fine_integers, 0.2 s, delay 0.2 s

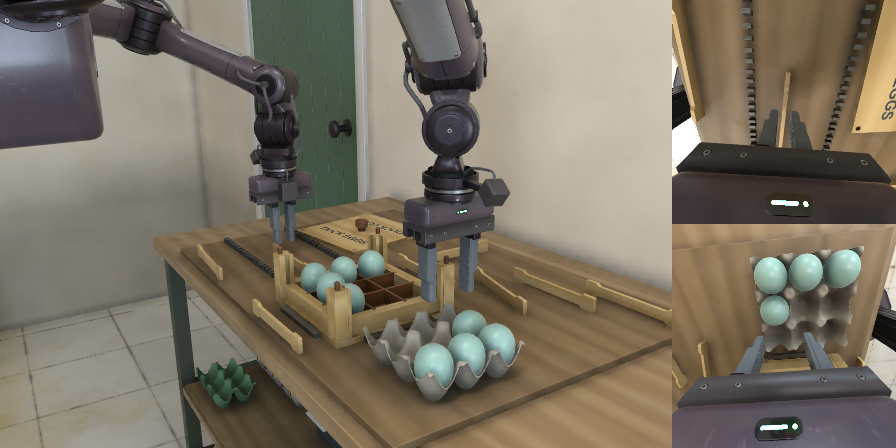R 493 -264 108, -1 0 -100, -100 4 1, 52. L 486 199 65, 0 0 -100, 100 -6 0, 16. Base. Camera -20 -838 416, 50 82 -28, 85 -52 -3
49277,-26380,10765,21792,-22619,-113,5200,48601,19894,6513,22830,21546,45,1590,0,0,0

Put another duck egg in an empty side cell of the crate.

50316,-29583,10098,21777,-22620,-59,5200,48601,19925,6495,22830,21549,44,1590,-12,-1,0
